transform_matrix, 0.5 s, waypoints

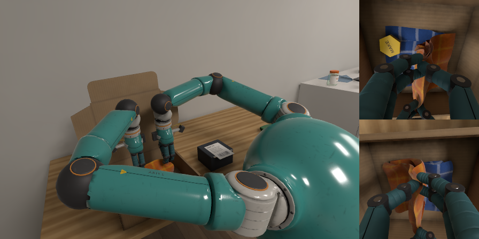R 470 63 910, 7 -4 -100, -90 43 -8, 0, tips 0 -8 144, 12 5 147, -12 4 147. L 519 168 917, 7 -4 -100, 89 -44 8, 0, tips 0 6 142, 12 -2 146, -12 4 142. Base. Camera -5 559 1362, 57 -72 -39, -80 -59 -9
right matrix: -0.433 -0.898 0.074 0.470 -0.901 0.432 -0.036 0.063 0.001 -0.083 -0.997 0.910; gripper: 0.000; thumb: 0.000 -0.008 0.144; index: 0.012 0.005 0.147; middle: -0.012 0.004 0.147
left matrix: 0.444 0.893 0.074 0.519 0.896 -0.442 -0.037 0.168 -0.001 0.083 -0.997 0.917; gripper: 0.000; thumb: 0.000 0.006 0.142; index: 0.012 -0.002 0.146; middle: -0.012 0.004 0.142
base: 0.000 0.000 0.000

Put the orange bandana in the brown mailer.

right matrix: -0.433 -0.900 0.043 0.449 -0.901 0.432 -0.022 0.072 0.001 -0.048 -0.999 0.882; thumb: 0.000 0.017 0.129; index: 0.012 -0.019 0.134; middle: -0.012 -0.018 0.134
left matrix: 0.444 0.895 0.041 0.496 0.896 -0.444 -0.017 0.179 0.003 0.045 -0.999 0.887; thumb: 0.000 -0.013 0.131; index: 0.012 0.019 0.134; middle: -0.012 0.014 0.136
